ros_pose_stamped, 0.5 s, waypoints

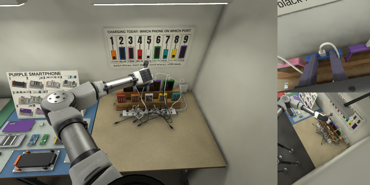R 909 -54 193, 72 0 -70, 0 -100 0, 25. Base. Head -3 44. Camera 252 -4 725, 72 -3 -69, -5 -100 0
pose: {position: {x: 0.9094, y: -0.0538, z: 0.1928}, orientation: {x: 0.921, y: 0.003, z: 0.389, w: 0.001}}
gripper: {position: 0.0246}
base: {forward: 0.0000, left: 0.0000, turn_left: 0.000}
head: {pan: -0.047, tilt: 0.767}

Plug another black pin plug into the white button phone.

pose: {position: {x: 0.9088, y: -0.0539, z: 0.1955}, orientation: {x: 0.922, y: 0.003, z: 0.386, w: 0.001}}
gripper: {position: 0.0216}
base: {forward: 0.0001, left: -0.0003, turn_left: 0.000}
